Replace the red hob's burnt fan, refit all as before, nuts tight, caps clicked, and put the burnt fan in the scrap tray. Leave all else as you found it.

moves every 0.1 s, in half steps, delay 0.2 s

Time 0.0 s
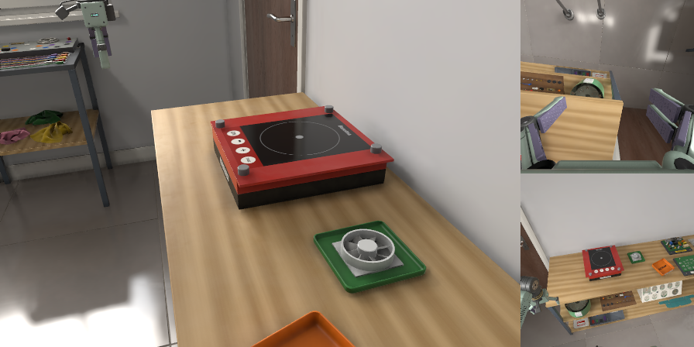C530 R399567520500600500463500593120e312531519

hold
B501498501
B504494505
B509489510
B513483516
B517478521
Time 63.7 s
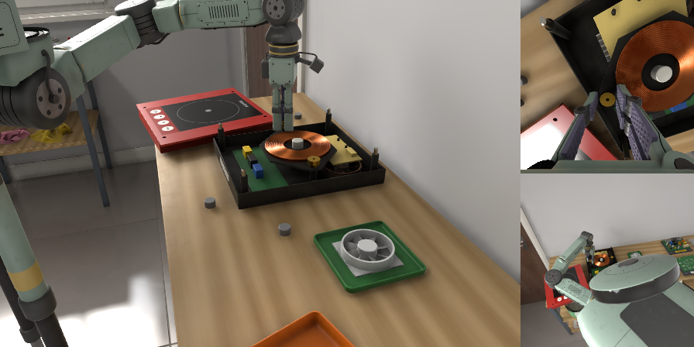C530 R512592475500600499471499404030e429542510

R500500498500622500500
R500500500500626500500
R500502500500622500500
R500502500500624500500e498492500
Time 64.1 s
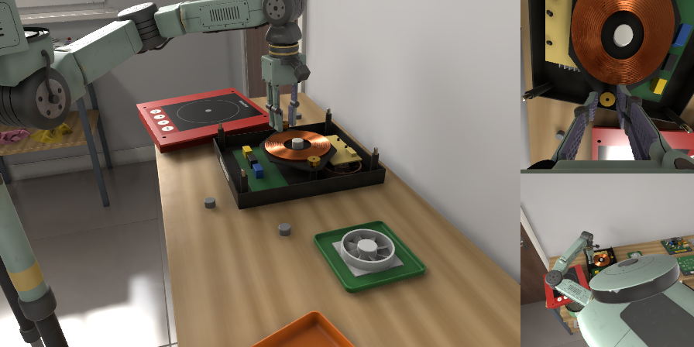C530 R512592474500600500407500462030e430545510

R500500500500626500500
R500498502500624500500
R500502500500624500500
R500502500500624500500
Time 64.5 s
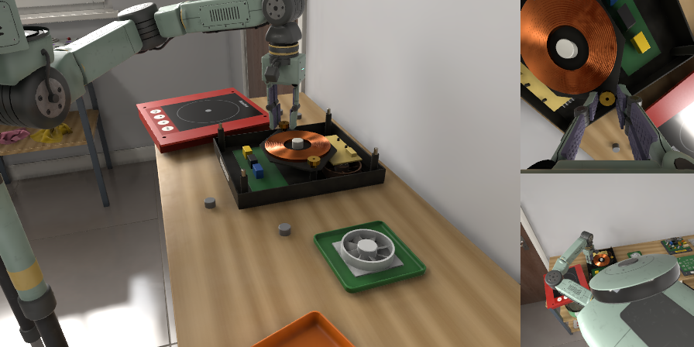C530 R512592475500600500412500548030e430545510

R500500498500624498500
R500500498500624498500
R500500500500608500485
R500500502500528500500
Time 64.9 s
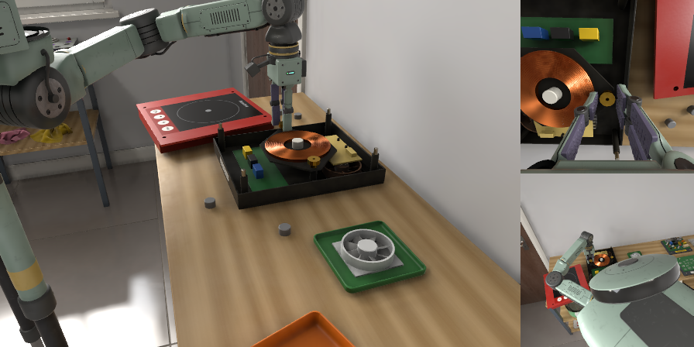C530 R512592474501600499482501598030e430548510

R500500500500436500500e492462498
R500500500500386500500
R500498502500374502500
R500498500500374502500
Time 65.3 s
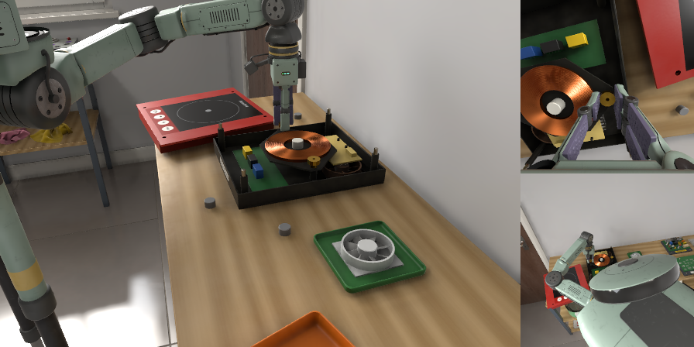C530 R512593474501600499483501599023e430547510

R500498500500374500500
R500498500500374500490
R500498500500374500500
R500498500500378500500
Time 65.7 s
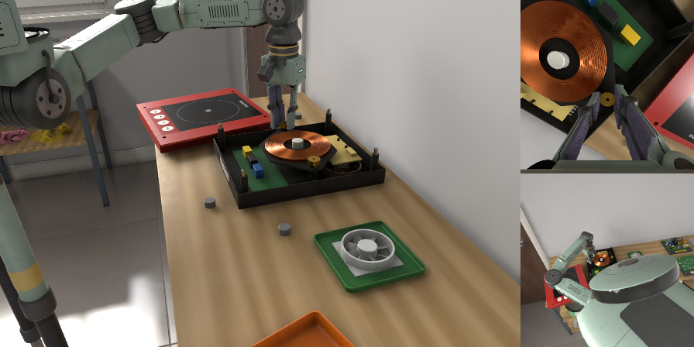C530 R512593475501600500412501547022e429541509

R500498500500376500500e498482496
R500498500500378500500
R500498500498376500500
R500498500498376500500
